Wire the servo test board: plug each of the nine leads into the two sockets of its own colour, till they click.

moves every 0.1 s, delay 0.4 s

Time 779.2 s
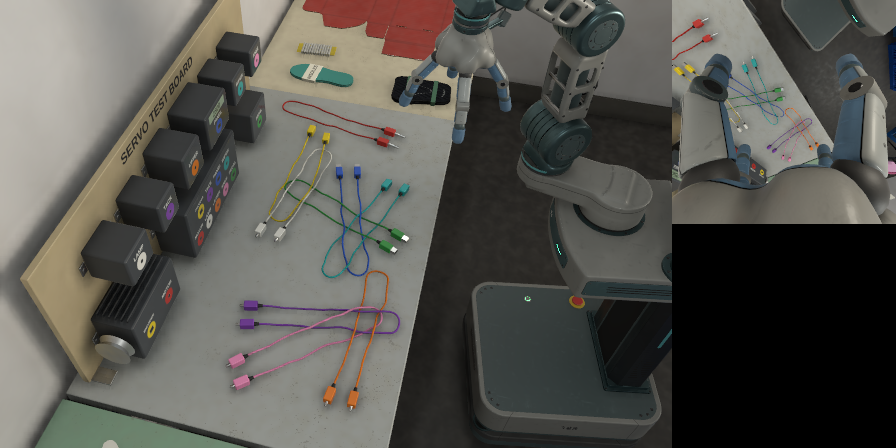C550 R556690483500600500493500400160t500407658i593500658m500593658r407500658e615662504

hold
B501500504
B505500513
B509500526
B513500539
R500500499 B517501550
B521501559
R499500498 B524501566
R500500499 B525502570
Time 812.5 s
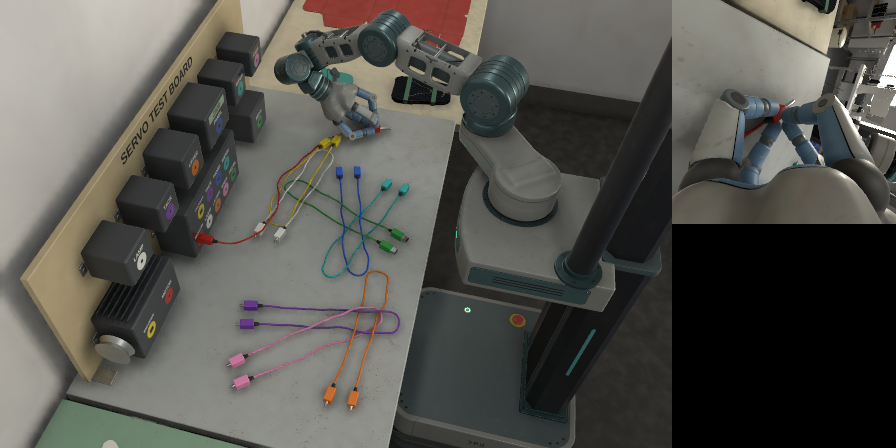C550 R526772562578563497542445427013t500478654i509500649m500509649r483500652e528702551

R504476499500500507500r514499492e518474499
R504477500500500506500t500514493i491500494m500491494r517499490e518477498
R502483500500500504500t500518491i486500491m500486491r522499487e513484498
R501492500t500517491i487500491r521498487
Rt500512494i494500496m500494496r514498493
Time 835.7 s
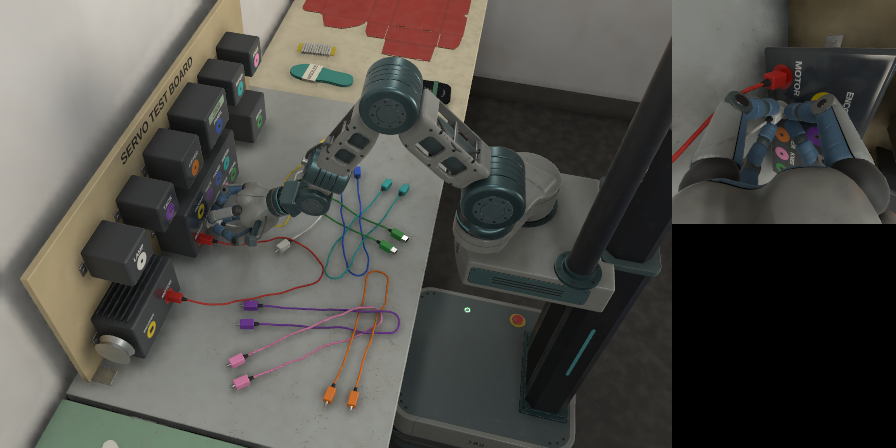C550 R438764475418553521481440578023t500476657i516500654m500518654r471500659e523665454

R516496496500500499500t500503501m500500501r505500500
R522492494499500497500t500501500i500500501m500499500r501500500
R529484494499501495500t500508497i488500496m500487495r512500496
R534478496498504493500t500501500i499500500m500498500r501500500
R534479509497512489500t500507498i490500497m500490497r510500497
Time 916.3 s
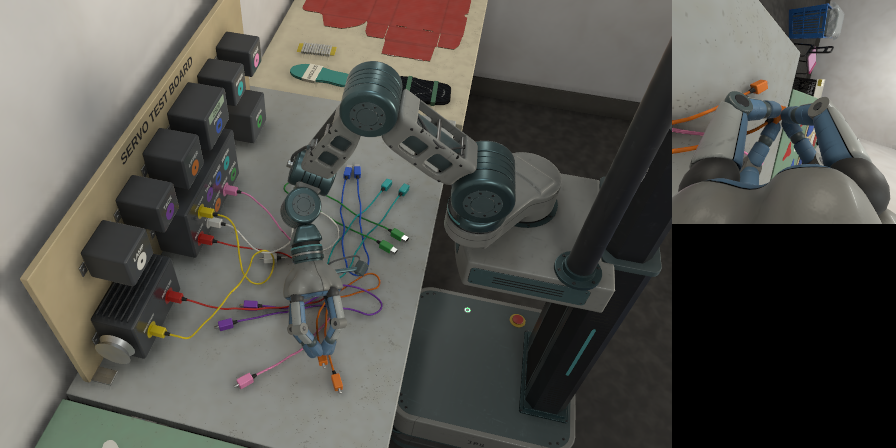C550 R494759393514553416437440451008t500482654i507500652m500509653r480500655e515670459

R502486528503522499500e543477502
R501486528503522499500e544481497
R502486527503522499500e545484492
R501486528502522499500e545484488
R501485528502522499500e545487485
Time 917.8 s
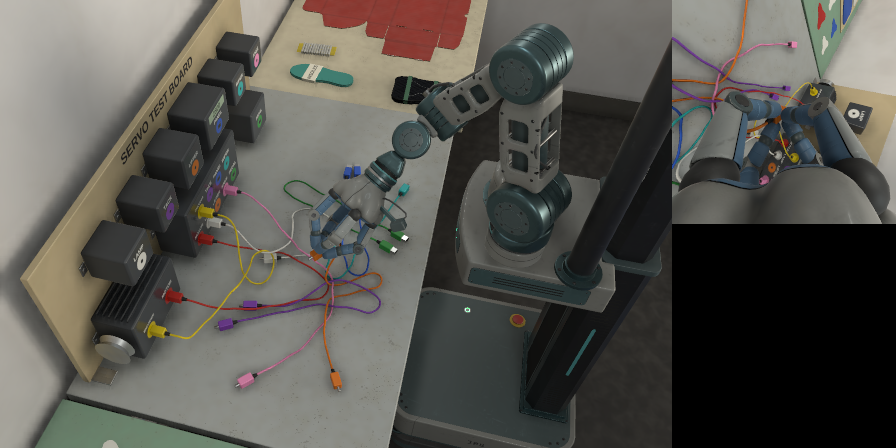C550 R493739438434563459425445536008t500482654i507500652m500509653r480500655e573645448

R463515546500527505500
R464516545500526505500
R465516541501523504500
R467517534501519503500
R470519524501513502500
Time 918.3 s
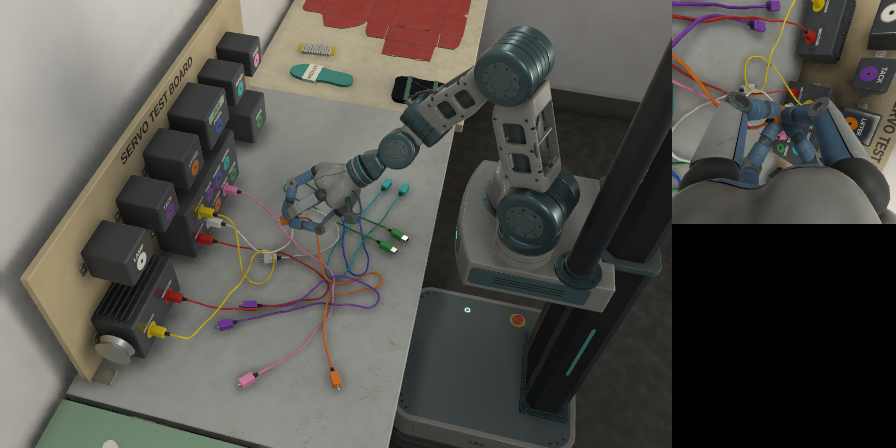C550 R474745465418558498457443570008t500482654i507500652m500509653r480500655e564649452

R473522517501508501500
R474524511
R474525508e471523507
R477522506
R480517505
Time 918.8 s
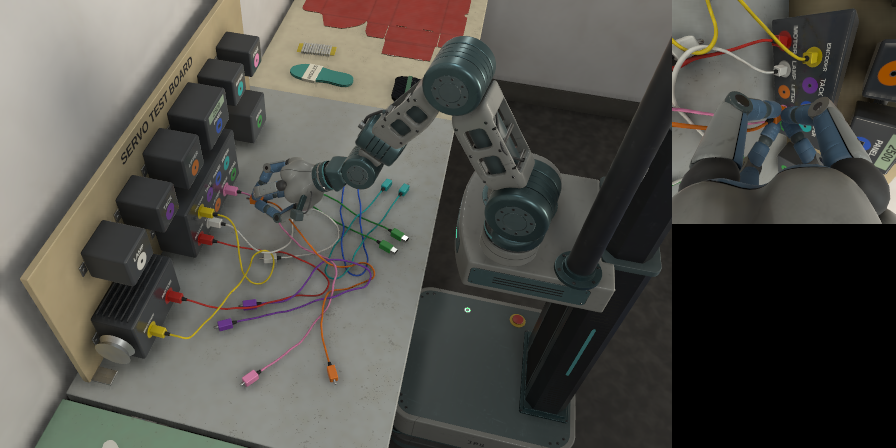C550 R458754482419553522483441578008t500482654i507500652m500509653r480500655e545657455

R483511504
R486507504
R492502502
hold
hold
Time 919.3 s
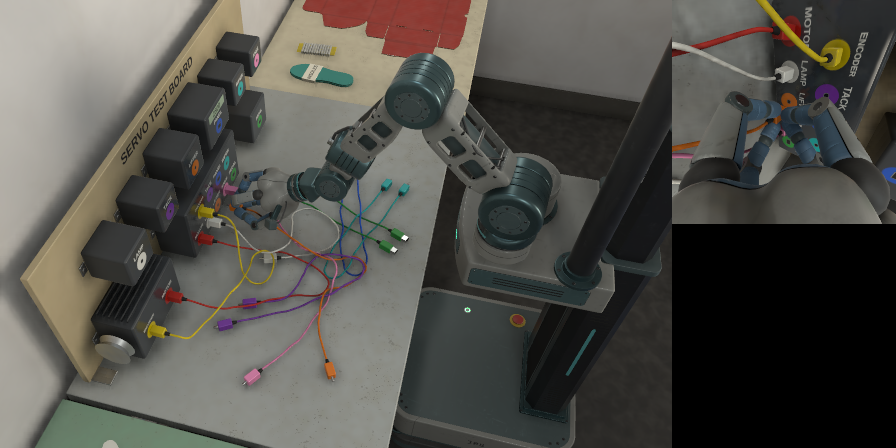C550 R447764485419553523483440578008t500482654i507500652m500509653r480500655e534665458

hold
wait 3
R498500502500500501500
R496500503500501501500
R496501503
R496500501
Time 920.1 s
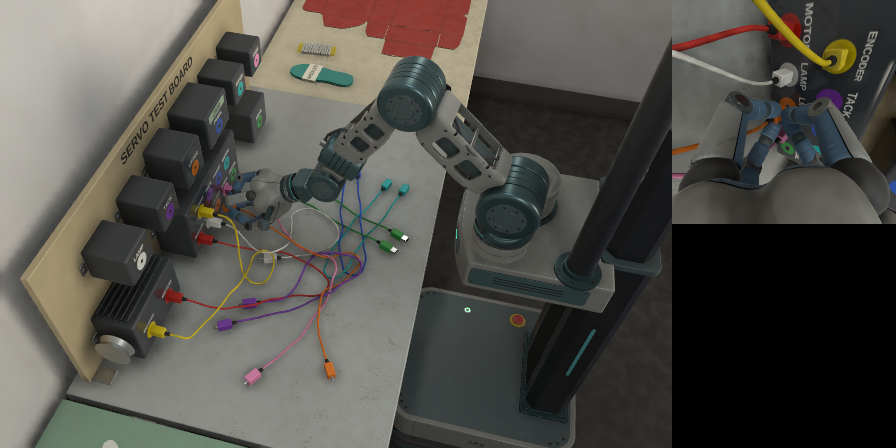C550 R444765486419553523483440578008t500482654i507500652m500509653r480500655e531668459

R496500501
R494500502
R493499502
R492499503
R490499503
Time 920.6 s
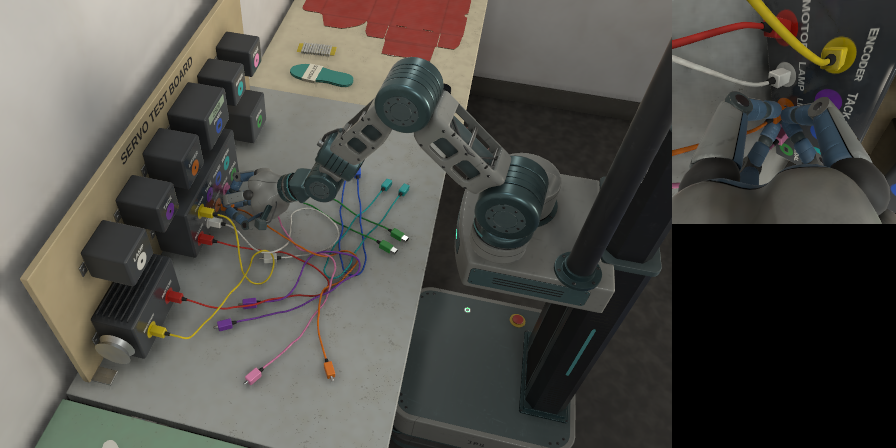C550 R442765487419553524484440578007t500482654i507500652m500509653r480500655e531668459

R489499503
R488499504
R486499504
hold
hold
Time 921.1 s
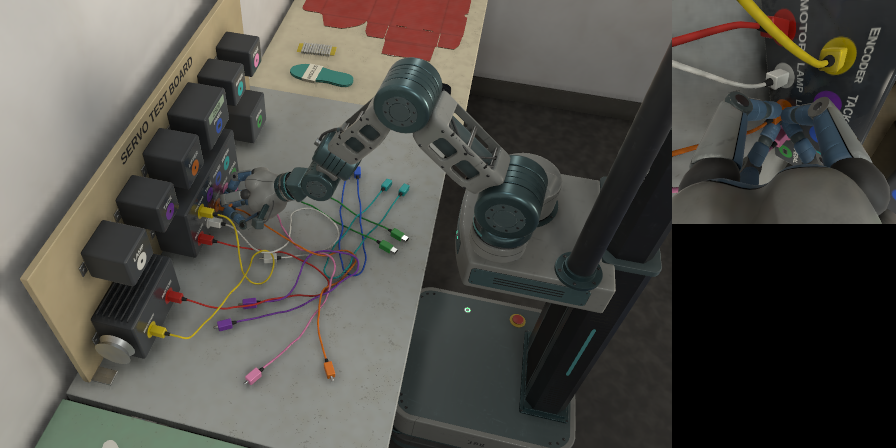C550 R441765487419554524483441579007t500483654i507500652m500509653r479500655e530669459

R495500502t500528482i464500466m500463466r544500464
R500500501500500501500t500520489i473500479m500473479r533500478
R501500500t500507497i490500494m500490494r512500494
R501500501501500502500t500499500i501500500m500501500r499500500
R501501501501500504500t500497500i503500500m500503500r497500500
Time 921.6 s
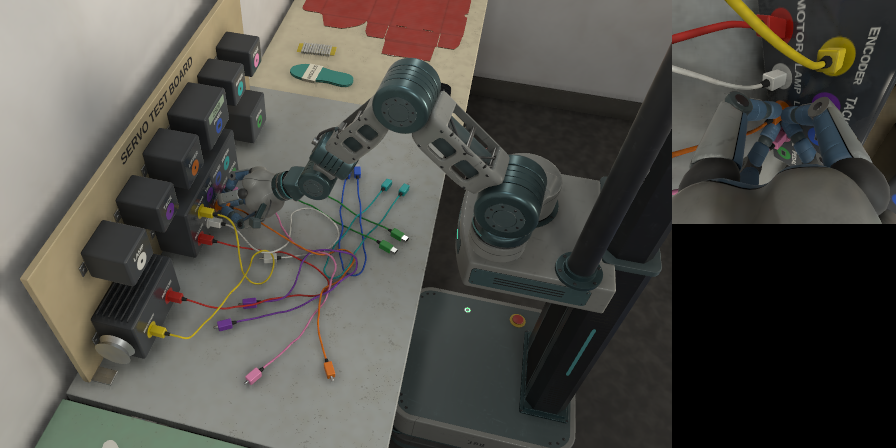C550 R440765487419554524483441579007t500483653i507500652m500509653r479500655e529669459

R502502501501500504500t500496499i504500499m500504499r496500499
R503502500502501504500t500486501i518500502m500517502r488500500
R504501499502501504500t500482502i520500503m500519503r485500501
R506500498501500504500t500483503i518500504m500517504r492500502
R509500498t500497502i510500502m500510502r498500501
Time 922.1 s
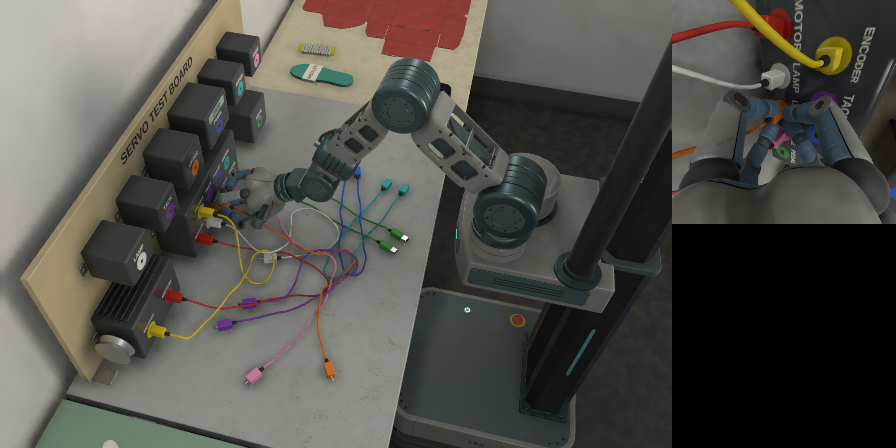C550 R440764488417550524486439578015t500479654i512500653m500513654r475500656e529669460

R514497497500500500500t500503501i505500501
R519493495499500498500t500504501i500500501m500500501r504500501
R525487493499500496500t500504500
R530483492499499495500t500503499i495500499m500495499r504500499
R536485485499495495500t500513496i482500493m500481493r517500493e536477495
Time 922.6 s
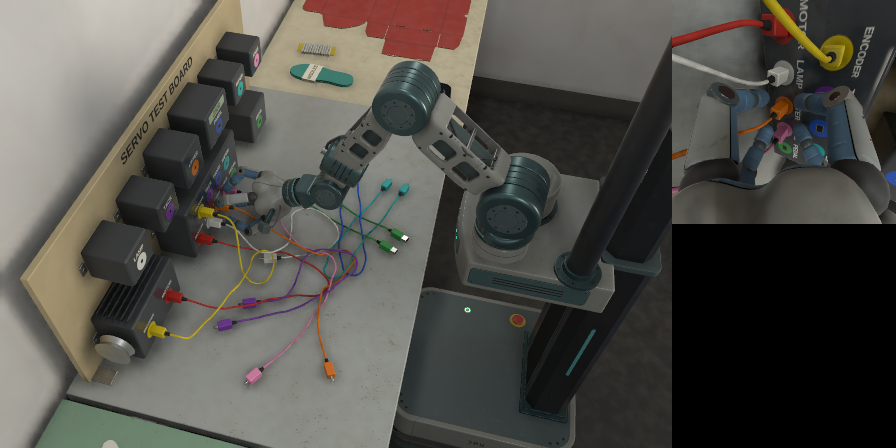C550 R444764487415546526490437577051t500462657i532500657m500532657r465500657e530670460

R541491478499491496500t500503499i495500498m500494498r506500498
R542499473499488498500t500507498i489500496m500489496r513500496
R538506471500486499500t500495502i510500503m500510503r491500503
R531507474500486500500t500496502i510500503m500510503r491500503
R527506478500488500500
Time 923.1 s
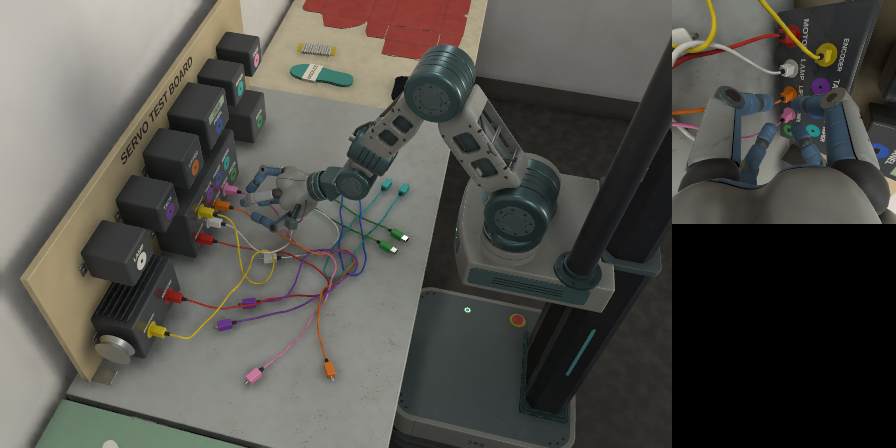C550 R460758481417552521481439577031t500473655i523500655m500523655r475500655e542660457

R520505483500491500500i505500502
R514504488499494501500
R507502494499496500500
hold
hold
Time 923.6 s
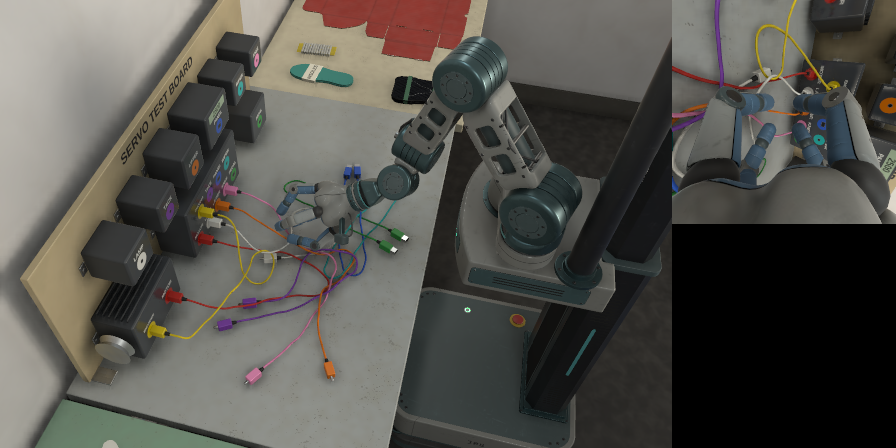C550 R477760467416553503464440571042t500469657i530500657m500530657r470500657e555660462

hold
R497503491t500505500i495500500m500496500r504500500
R493506483500498501500
R490508478t500505500i494500500m500496500r504500500
R490508478500498500500t500503500i496500500m500496500r504500500e488505486
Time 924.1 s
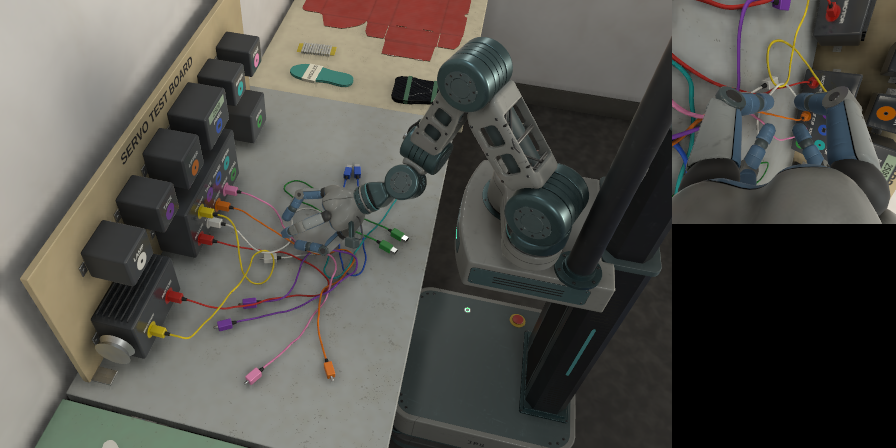C550 R480761464415553498461440570043t500469657i532500658m500531657r469500657e557661464

R491509482500498500500t500507497i489500495m500490496r510500496
R491511487t500501500i499500500m500498500r502500500
R491512494t500506497i489500495m500490496r509500496
R492512499t500497502i503500502m500504502r496500502
R496507505t500504499i494500498m500494498r506500498
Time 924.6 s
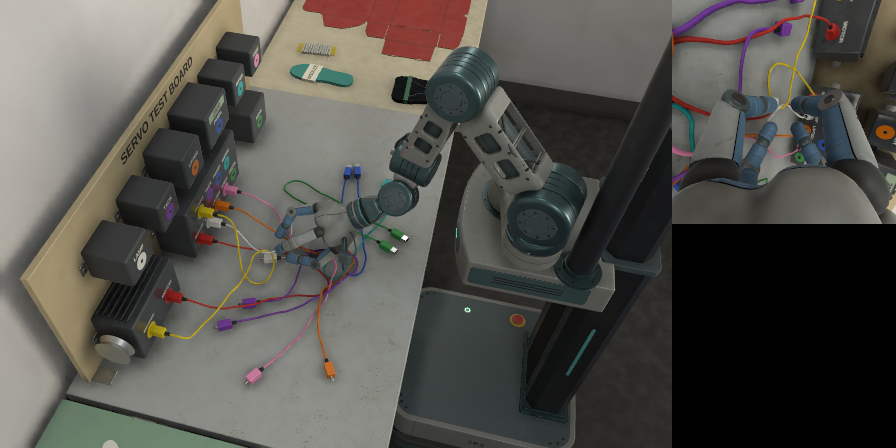C550 R475764455415553496459440569032t500475657i525500658m500526657r474500657e552663460

R497503510t500496502i506500503m500505503r496500503
R498503512r497500502
R499505510m500505502
R500506508r496500502
R500507506t500505500i495500500m500495500r502500501
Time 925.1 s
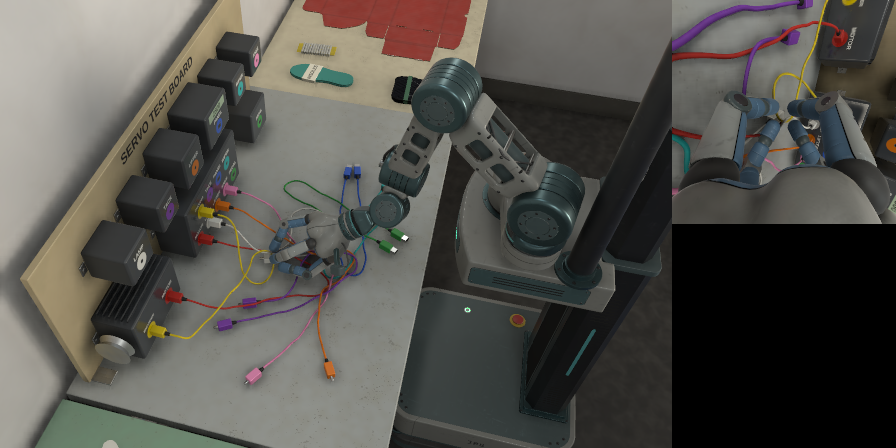C550 R472769454415553495459440569022t500479656i519500655m500520655r480500655e546668459

R499506504t500505500i495500500m500495500
R500504502t500505500i495500500m500495500r503500501
R500503500t500505500i495500500m500495500r502500501
R500503500t500504498i494500497m500494497r503500499
Rt500514493i478500488m500478488r518500490
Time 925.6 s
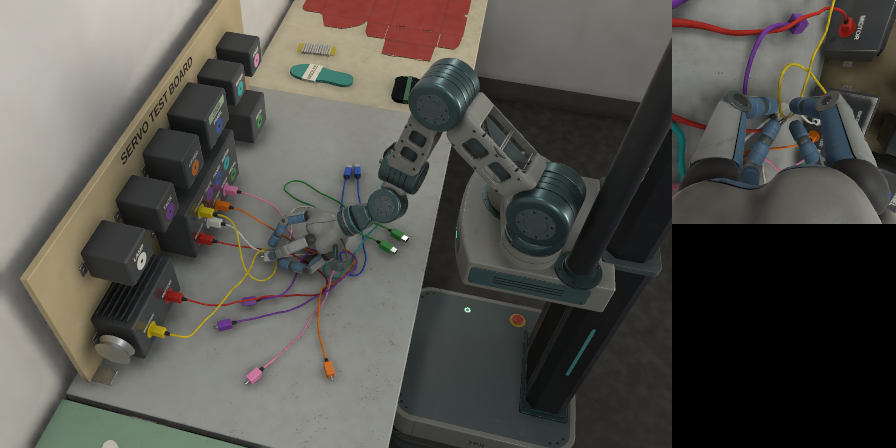C550 R471772458415553495459440569023t500479657i520500658m500521657r482500656e546672464

Rt500523486i466500476m500466476r531500478
R500501499t500521487i469500478m500468477r531500478
Rt500516491i478500485m500474483r524500484
Rt500517489i477500483m500473481r526500481
Rt500517490i478500484m500474482r525500482
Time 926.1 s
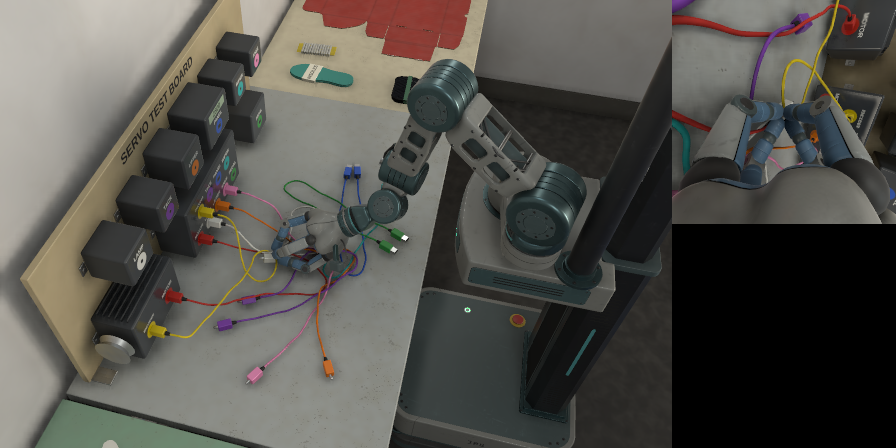C550 R472773459415553496459440569005t500488654i509500653m500512654r489500654e545672464

R501500499500499500500t500515491i480500486m500476484r523500484
R502498498500497500500
R503496497500496500500t500514492i481500487m500477485r522500485
R504495496500495500500r521500486
R505495496500495500500
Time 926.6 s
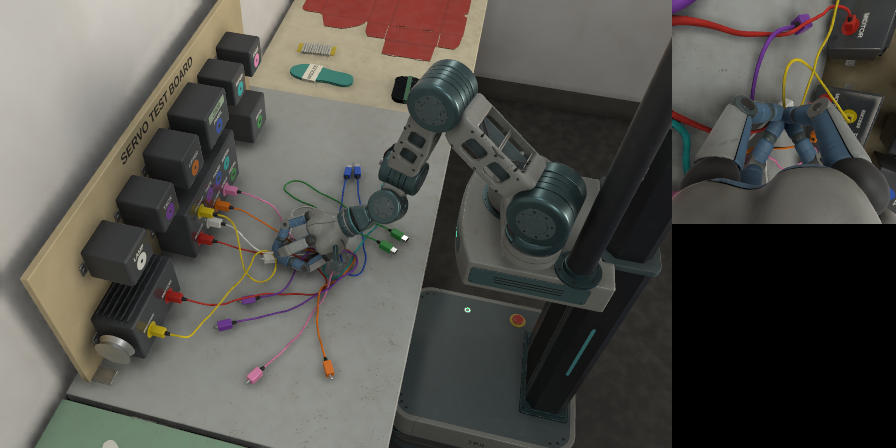C550 R472773458415553495459440568005t500488654i507500653m500511654r490500654e546672464

R505496497500495500500i482500488m500478486
R505498496500494500500t500513493r520500487
R505499496500494500500i483500488
R505499496500494500500m500479486
R504499497500494500500i484500489m500480487r518500488
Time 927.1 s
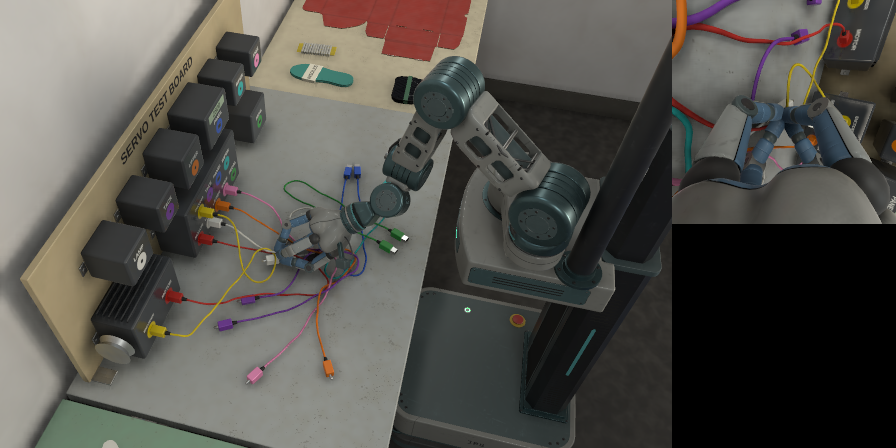C550 R474771456416553488453440564005t500488655i507500653m500512655r490500654e549672466

R504500497499494500500t500512493i484500490m500481488r517500489
R504500496499495500500t500510494i485500490m500482488r516500490
R504500496500495500500t500510495i486500491m500483490r515500491
R504501496500494500500t500497502i503500502m500501501r497500502e499502507
R504503497500495500500t500503499i495500498m500493497r505500498e495504510
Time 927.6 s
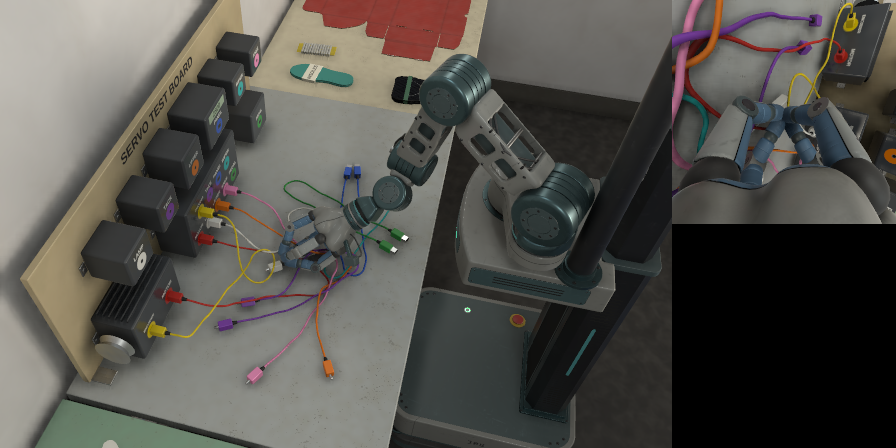C550 R476771454418553480447440559003t500489654i508500653m500511655r491500653e551672468

R503504498500495500500t500509495i487500493m500484491r514500492
R503504497500495500500t500498502i506500503m500503502r494500503
R504504498500495500500t500497502r492500504e498506508
R503504498500496500500r491500504e496505508
R502503498r493500503e497504505
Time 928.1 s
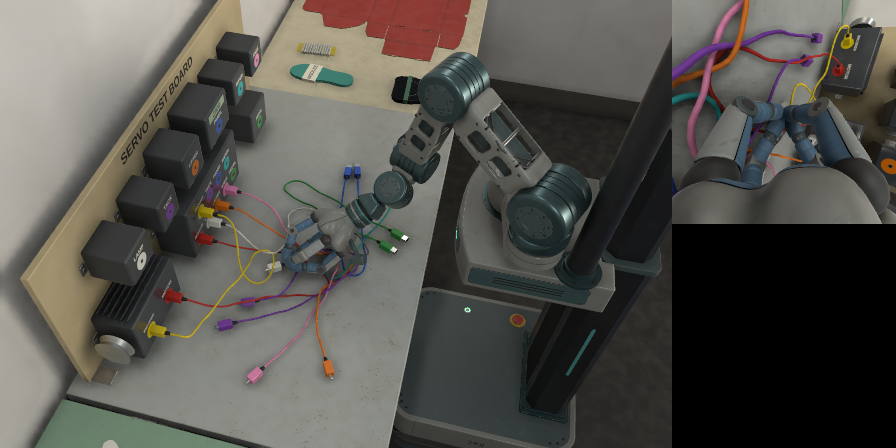C550 R478772452420553471441440554005t500488655i508500654m500512655r491500654e551674472

R502502499499499500500
R501502499r494500503
Rr494500502
hold
R500500500500500500500
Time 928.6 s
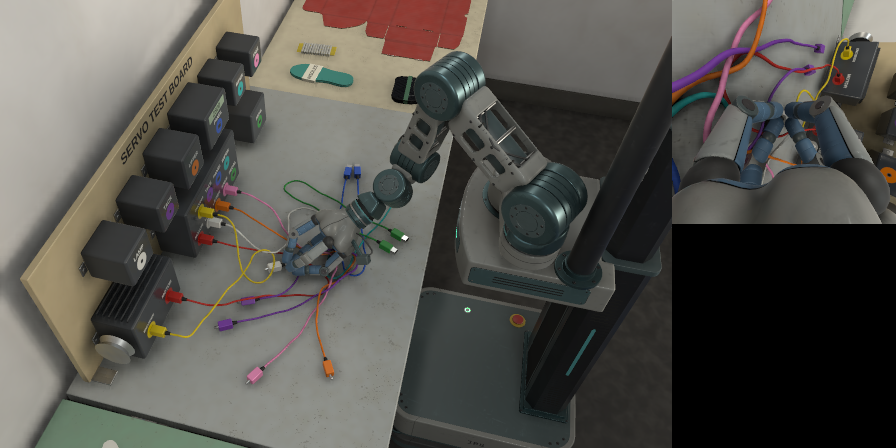C550 R479772451422552467438439550011t500485657i515500657m500515658r486500657e550675475

hold
hold
hold
hold
R500503501499501499500
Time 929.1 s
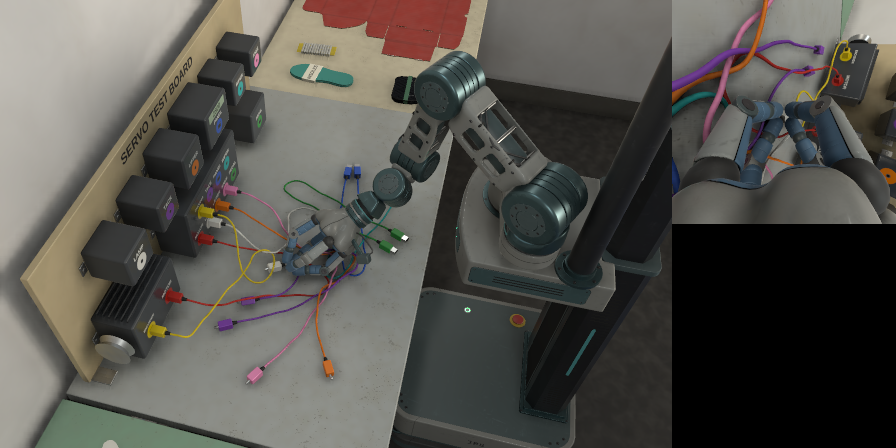C550 R479772451422553466438439549011t500485657i515500657m500515658r484500658e550675475

R501504501
Re495501505
R501503500r495500502
hold
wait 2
R500499502499503499500t500493500i507500500m500506500r487500502
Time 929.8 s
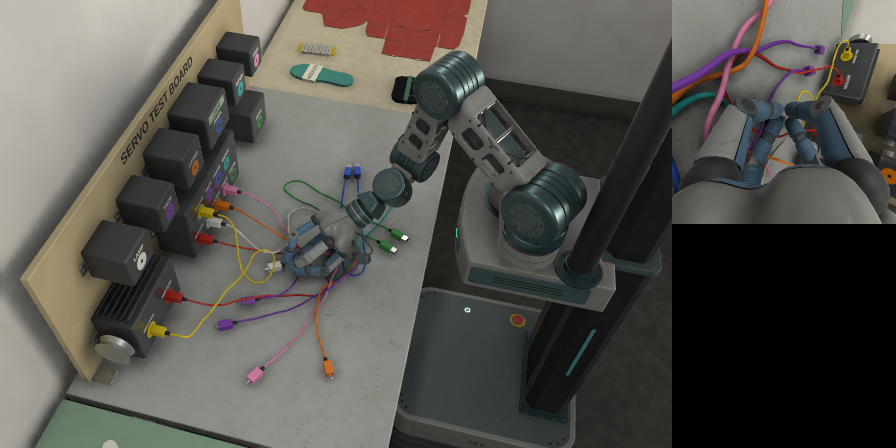C550 R479773451422553467438439550011t500485657i515500657m500515658r485500657e549675476

R498496504499506500500r486500502
R495495506499508500500t500487500i512500500m500512500r478500501
R494497507499508500500t500495500i506500500m500506500r484500501
R493499507500506500500t500492500i509500500m500509500r481500500
R492501505500504500500r484500500
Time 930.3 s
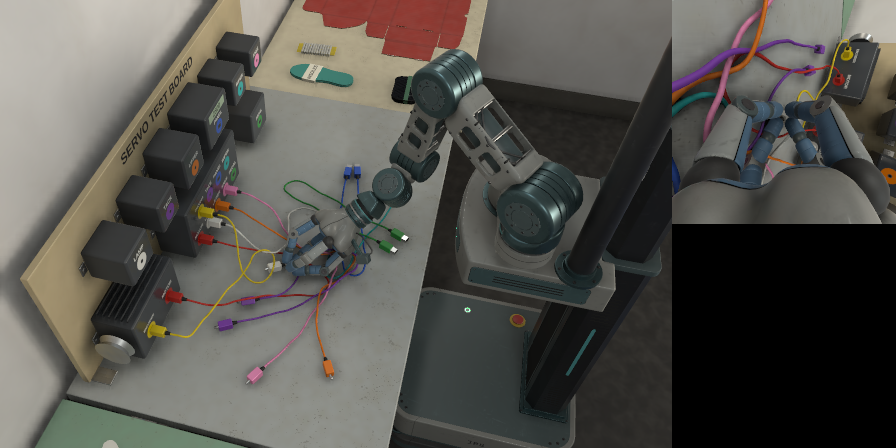C550 R479772451422553467438440550014t500484657i516500657m500516658r484500657e549674475

R492502503
R491503502
R490504500r489500503
R488503499r490500504
R488503498r491500504
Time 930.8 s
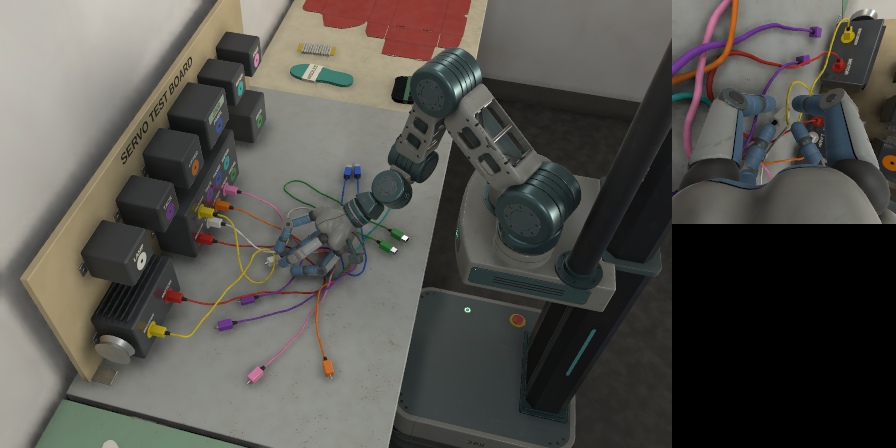C550 R476771453419553476444440557040t500470657i530500657m500529658r467500656e547672473

R488504497t500500501i499500500r494500503
R491504498r500500502
Rr501500501
Rr502500501
Rt500504500i496500500m500496500r502500501
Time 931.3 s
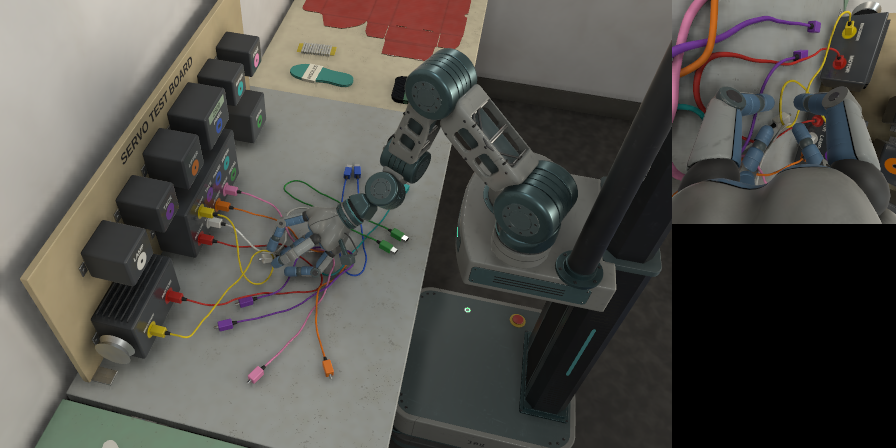C550 R472771453419554477444440557042t500470657i531500657m500530658r465500656e544672470

R498505499t500501499i499500500m500498499r498500501
R499506499t500506498i492500497m500490497r505500499
Rt500507497i491500496m500489496r506500498
Rt500503501i497500501m500497501r506500502
Rt500501502i500500502m500500502r499500503
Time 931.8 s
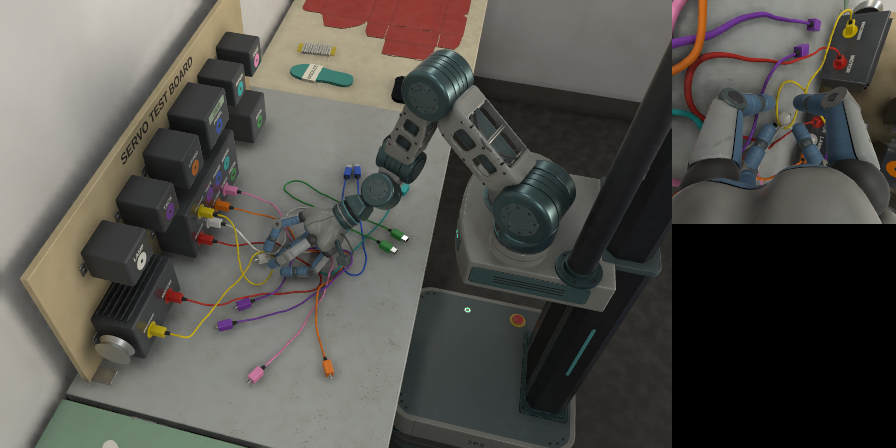C550 R471771453419554477444440557038t500472658i528500657m500529658r470500656e544672471

Ri501500503r499500503
Rt500504498i494500497m500493497r505500498
Rt500517492i475500487m500474487r524500488
Rt500499501i500500501m500501501r501500502
Rt500494503i507500504r494500505
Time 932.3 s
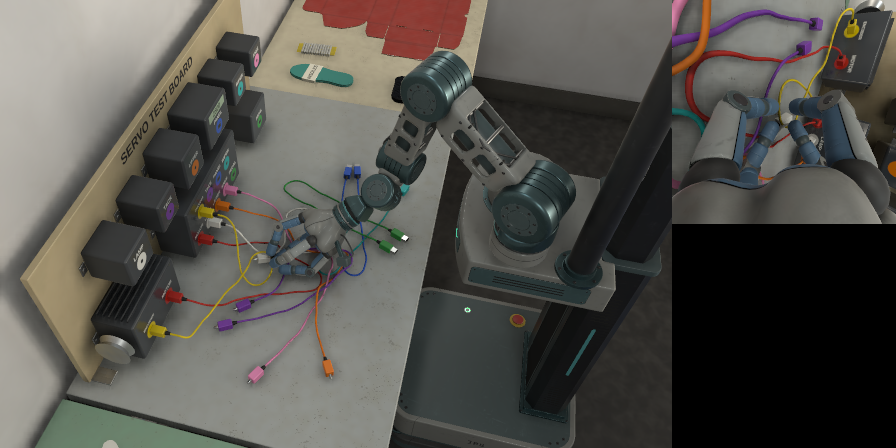C550 R471772453419553477444440557026t500477657i523500656m500522657r477500656e543673471

R501500501m500512505r487500507
R503500502r489500504
R506500503t500496501r491500503
R509500504t500496501r491500502
R510500504t500496501r492500502
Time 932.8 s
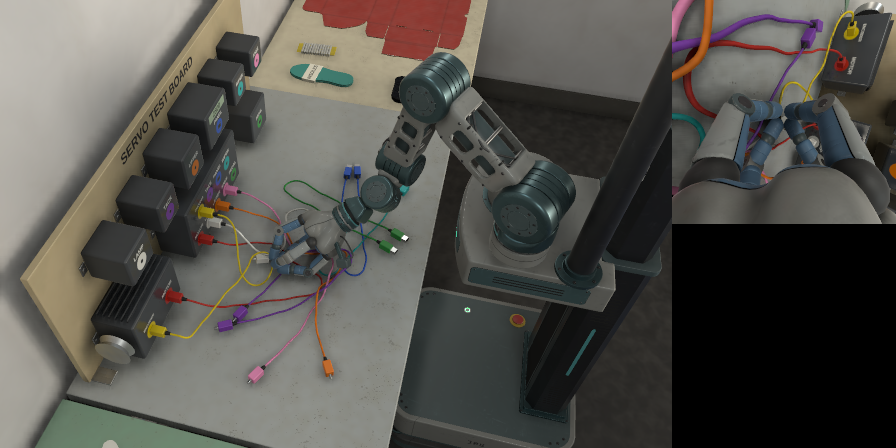C550 R471772452419553476444440557019t500481656i519500656m500519656r483500656e543674471

R509500503t500497501
hold
hold
Rr496500501
Rt500499501
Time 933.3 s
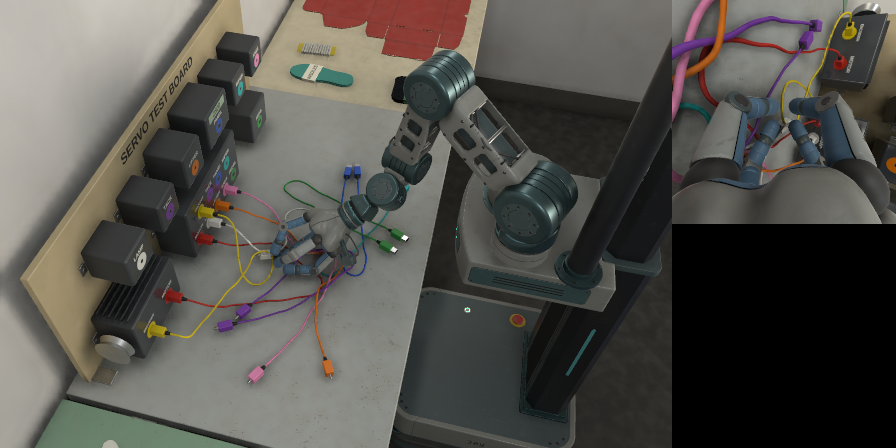C550 R474772454419553476444440557027t500477657i522500658m500523657r476500658e546673473

R501501501500501500500t500495501i504500500m500503500r493500501
R499498501500505500500r492500501
R497494500500510500500t500492500i505500500m500506500r489500500
R494492500500512499500t500491500i505500500m500506500r489500500
R491492501500512500500t500497499r491500499e493486477
R490496502500512500500t500501500r499500500
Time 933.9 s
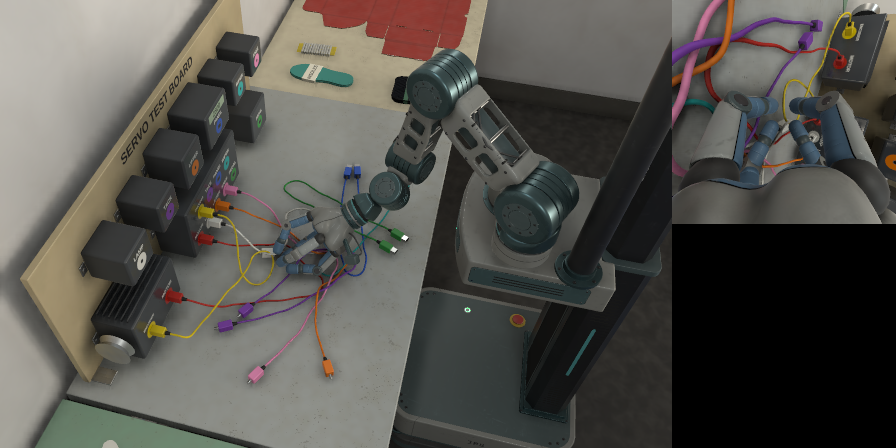C550 R475771454418553477445440558029t500476658i524500658m500524657r475500658e546673473

R491499503500511500500r504500500
R493501507500507500500r506500500
R496501510
R499503511
R500505510
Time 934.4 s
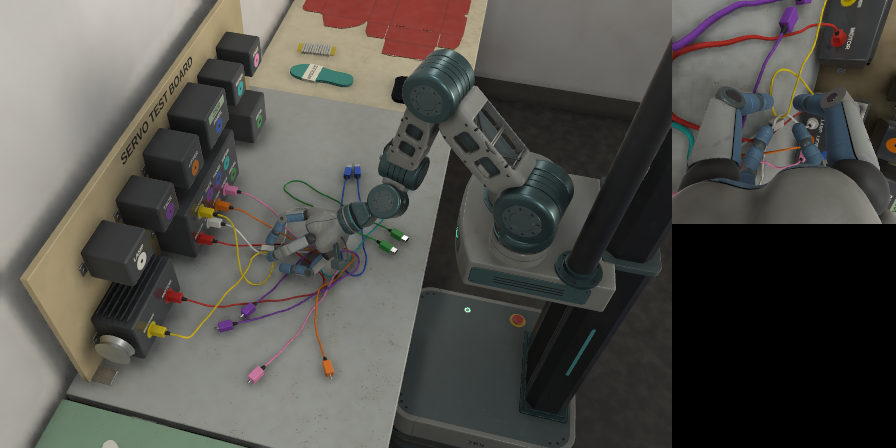C550 R471768455415553496459440569042t500469658i530500658m500530657r465500658e541667463

R499507508
R499507507
R498505506
R497503505r491500503
R495502503r488500504
